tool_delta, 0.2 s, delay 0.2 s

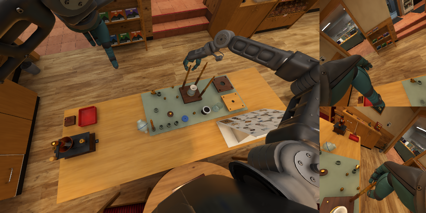R 192 526 484, 0 100 0, -97 0 25, 20, tips 15 30 125, 24 64 125, 7 64 125, -10 40 66. L -158 234 280, 0 100 0, 52 0 -86, 96, tips 15 12 123, 21 -106 124, 4 -106 125, -13 -107 122. Head -31 67. Camera 797, 0 92 39, 100 0 0

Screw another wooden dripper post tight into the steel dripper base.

R500502499500500405499t500500500i501500500m500500500r500500500 L500500500
